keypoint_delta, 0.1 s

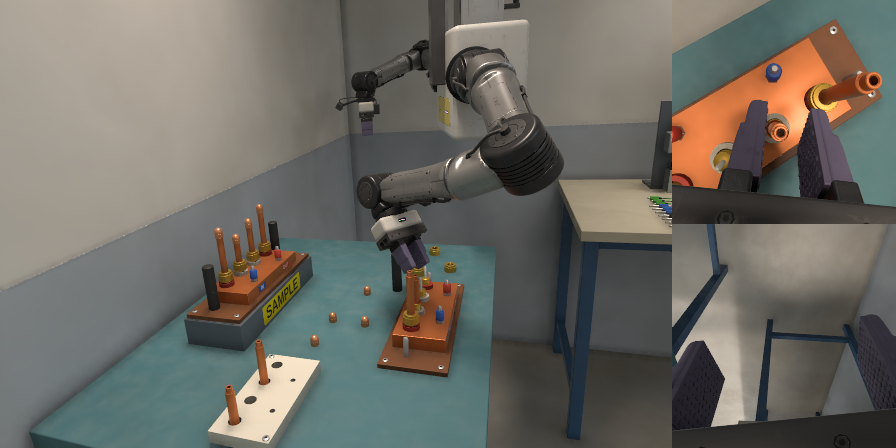R 102 196 1741, 0 100 0, 7 0 100, 94. L 131 369 871, 33 76 -56, -86 0 -51, 25. Base. Camera 519, -2 30 95, 100 8 0

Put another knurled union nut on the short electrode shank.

R500495500 L500495500 B500500500
